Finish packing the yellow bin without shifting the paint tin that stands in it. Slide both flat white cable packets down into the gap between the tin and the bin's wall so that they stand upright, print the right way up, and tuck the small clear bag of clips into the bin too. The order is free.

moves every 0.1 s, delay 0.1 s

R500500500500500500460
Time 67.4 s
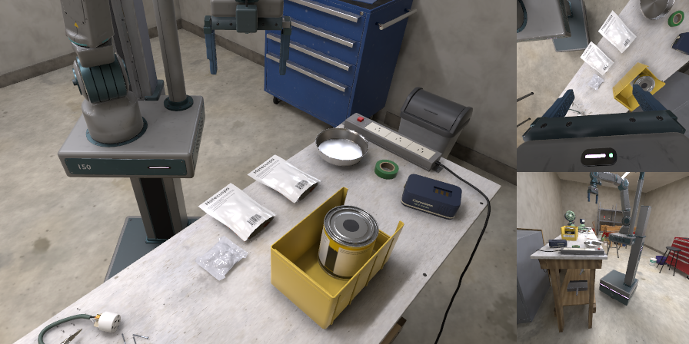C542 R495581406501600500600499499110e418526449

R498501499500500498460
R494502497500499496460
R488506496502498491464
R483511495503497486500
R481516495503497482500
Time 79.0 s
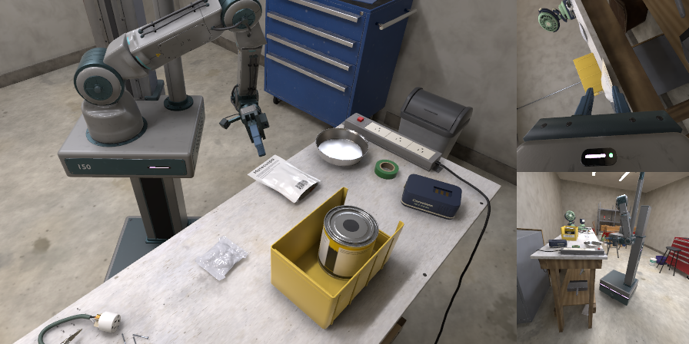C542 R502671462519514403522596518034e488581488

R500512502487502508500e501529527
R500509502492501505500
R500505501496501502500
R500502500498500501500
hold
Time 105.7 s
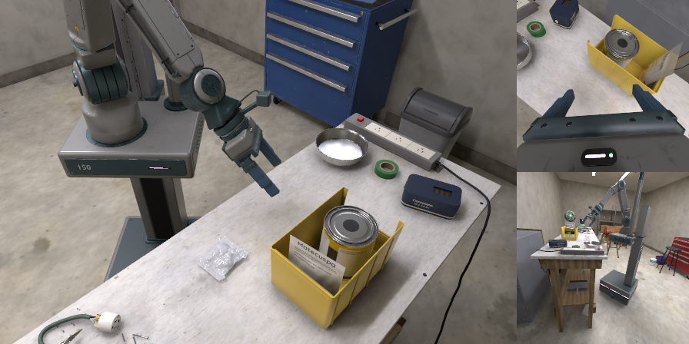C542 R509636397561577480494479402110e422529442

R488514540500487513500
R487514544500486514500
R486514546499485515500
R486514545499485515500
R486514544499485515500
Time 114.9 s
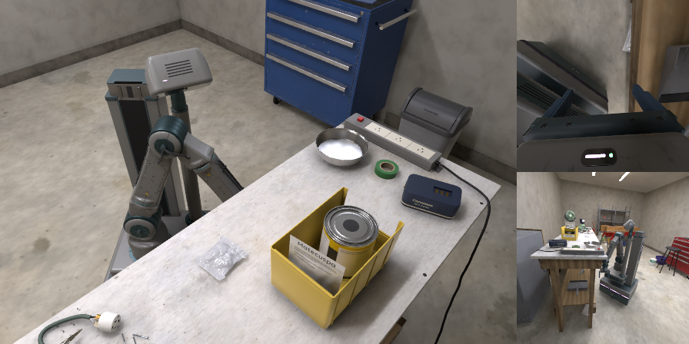C542 R491792461500600500570500428110e437664468

hold
hold
hold
hold
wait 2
Re500501492
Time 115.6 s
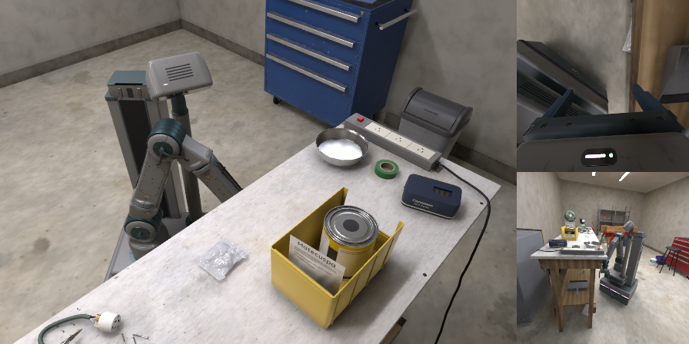C542 R490793461500600500570500428110e435666468

Re500501487
Re499501485
Re499501486
Re500501486
Re500501485
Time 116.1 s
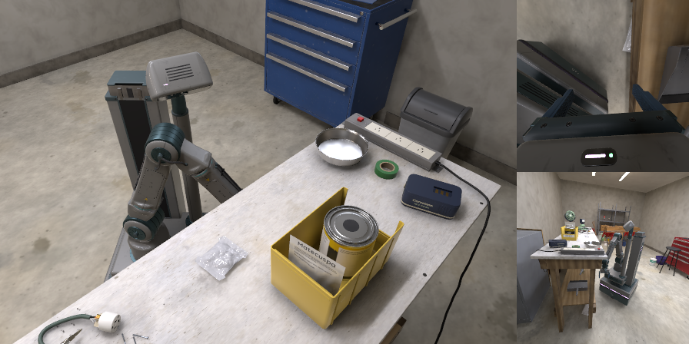C542 R490793461500600500570500428110e435666463

Re500501485
Re499502485
Re499502485
Re499503484
R500501500500498500460e501503485
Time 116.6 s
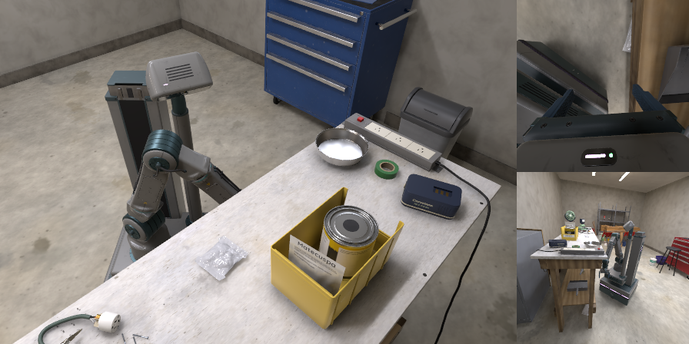C542 R490793461500600500570500428110e434667456

R502506500499495501460e508505490
R504511500497492502460e516507495
R507518500494487503460e525511498
R508523500493484503460
R509526500492482503470
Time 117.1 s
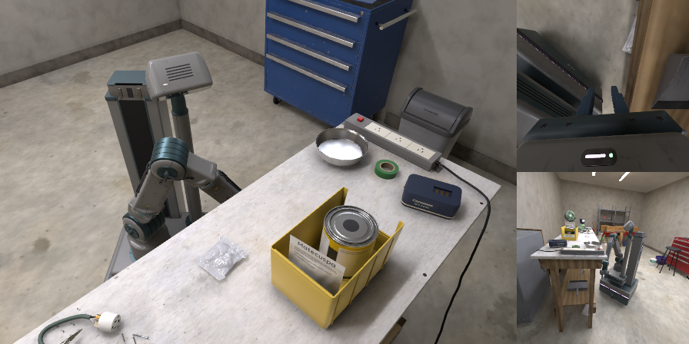C542 R492798461497600494579498439021e440670451

R509526499492482503500
R510526500491482503500
R511527500491482503500
R512528500491482502500
R512529499492481501500
